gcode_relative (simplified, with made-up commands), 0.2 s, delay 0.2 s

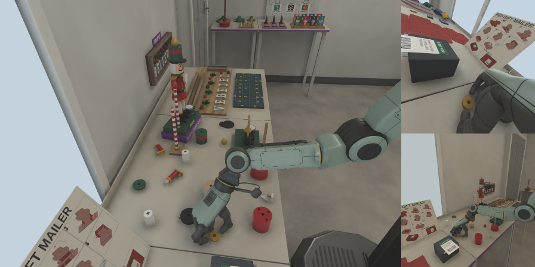R 653 229 1, -13 14 -98, 73 68 0, 26, tips 22 24 129, 22 88 130, 8 52 89, -13 49 79. Base. Camera 584 652 739, 18 -77 -61, -98 -20 -3

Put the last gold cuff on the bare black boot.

G91 G1 X0.0 Y0.0 Z0.0 A0.0 B0.0 C0.0 S22.6
M100 (thumb) 0.5 3.6 -1.0
M100 (index) 0.3 -2.4 0.2
